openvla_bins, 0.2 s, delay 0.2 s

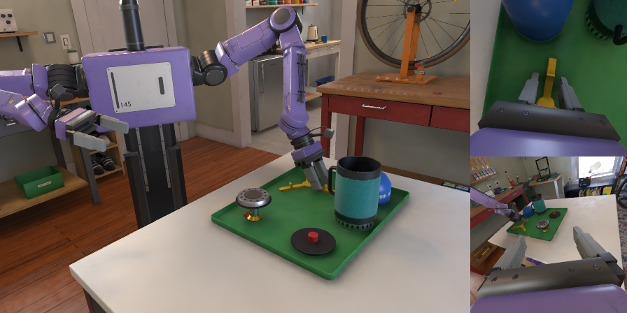R -300 -51 848, 95 28 -12, -24 46 -85, 94. L 258 81 1046, 40 92 2, -69 32 -65, 40. Camera 506, -6 -93 -37

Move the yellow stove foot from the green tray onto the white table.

128 128 128 128 128 128 255 128 128 128 128 128 128 109
